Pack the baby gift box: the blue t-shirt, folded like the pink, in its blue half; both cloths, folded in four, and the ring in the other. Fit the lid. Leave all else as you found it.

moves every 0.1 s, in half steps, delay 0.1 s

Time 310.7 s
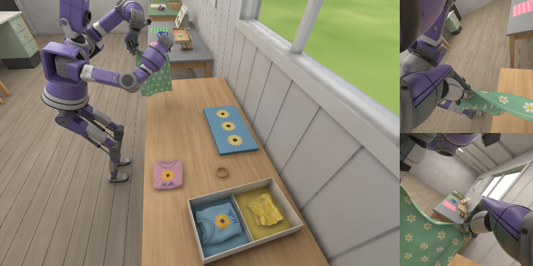C544 R454618562494586550490450586000t520546625i521558627m506541622r487547622e418628474 L411618551512599492582486445000t519451624i526443627m505454625r488453622e389571600

R506510471 L505510473
R507512465 L504512469500502502500e510500470
R509516461 L506516467
R511516458 L506516465500502500500
R510518456 L507518461500502500500
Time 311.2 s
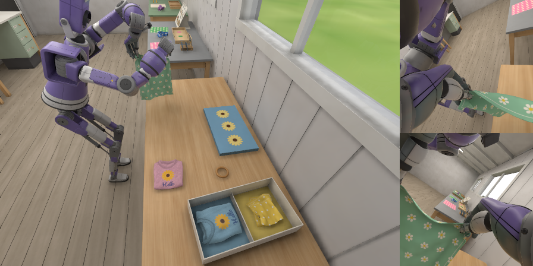C544 R455621554494586550490450586000t520546625i521558627m506541622r487547622e417630468 L412621544511599493582487444000t519451624i526443627m505454625r488453622e392572594

R510518454 L507516459500504500500
R508516455 L507518461e511506458
R510516454 L507518461502502500500
R510518456 L505516463502502502500
R510516456 L505516463
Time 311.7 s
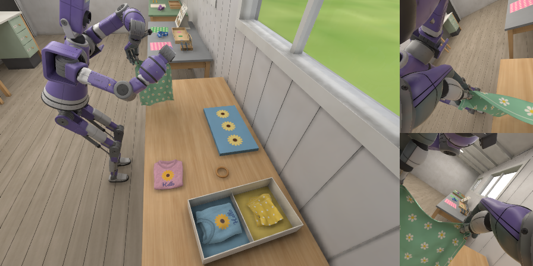C544 R458626542494586550490450586000t520546625i521558627m506541622r487547622e415633462 L413626533510599493581488442000t519451624i526443627m505454625r488453622e395575583

R509516459 L506516465500502500500
R507514463 L506514469e512524472
R508512469 L505512473500502500500e513526474
R507510473 L503510477500502500500
R505510477 L503508479500502500500
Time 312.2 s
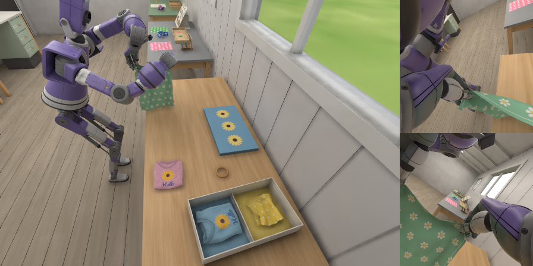C544 R460630531494586550490450586000t520546625i521558627m506541622r487547622e412635456 L415630524509599494580489441000t519451624i526443627m505454625r488453622e398581573

R504508481 L502508482
R504506485 L502506488
R503504490 L503504492
R501502494 L501502496
hold
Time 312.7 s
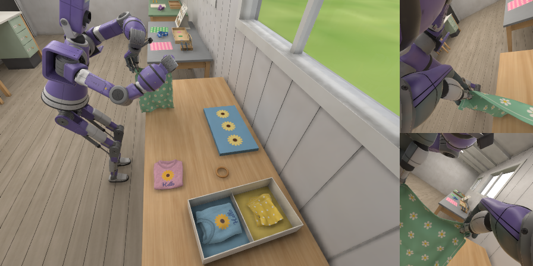C544 R461632527494586550490450586000t520546625i521558627m506541622r487547622e411635454 L415632520509599494579489440000t519451624i526443627m505454625r488453622e399582570

hold
hold
hold
hold
hold
